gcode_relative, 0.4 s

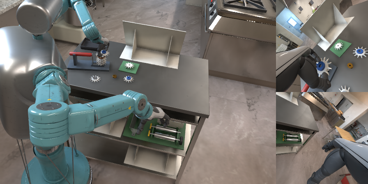R 386 -442 197, 0 0 -100, 100 0 0, 96, tips 15 -12 123, 21 106 124, 4 106 125. L 425 187 162, 0 1 -100, -76 -65 -1, 24, tips 15 -20 107, 16 -74 107, 6 -45 63. Base. Camera 2 -919 904, 40 64 -66, 88 -46 9

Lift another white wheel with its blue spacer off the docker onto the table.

T2 G91 G1 X-12.2 Y-63.0 Z-71.3 A-0.1 B0.0 C-7.5 S8.9
